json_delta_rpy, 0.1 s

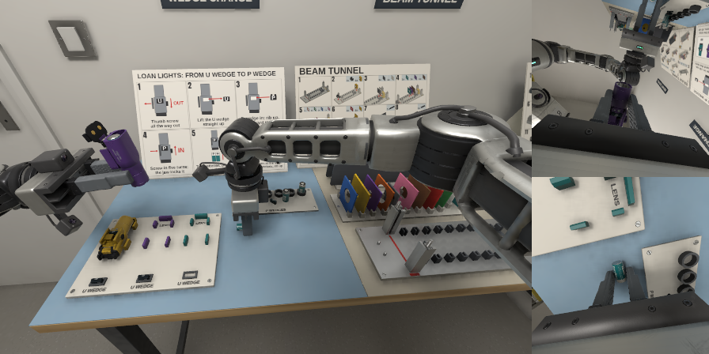R 469 -6 14, 0 0 -100, 100 -2 0, 22. L 441 175 194, -3 -99 11, 100 -3 0, 28. Base. Camera 127 -10 398, 80 -9 -59, -11 -99 0

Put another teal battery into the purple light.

{"right": {"position": {"x": 0.0, "y": 5.3, "z": -0.6}}, "left": {"grip": 0.00}}
